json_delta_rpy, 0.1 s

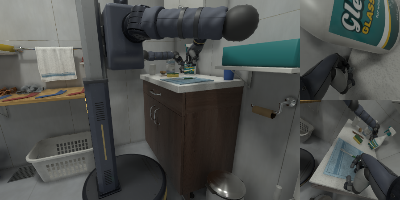R 399 -119 953, 0 0 -100, 27 96 0, 14, tips 17 26 106, 17 67 108, 6 43 74, -10 40 66, -21 39 59. L 772 421 868, 22 45 -86, -93 36 -5, 1, tips 18 -34 106, 19 -56 108, 6 -44 66, -10 -41 59, -21 -41 53. Base. Camera -173 -810 1000, 40 88 -26, 91 -42 -3

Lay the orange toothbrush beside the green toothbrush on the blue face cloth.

{"left": {"position": {"x": -1.3, "y": -0.4, "z": 2.4}, "grip": 0.00}}
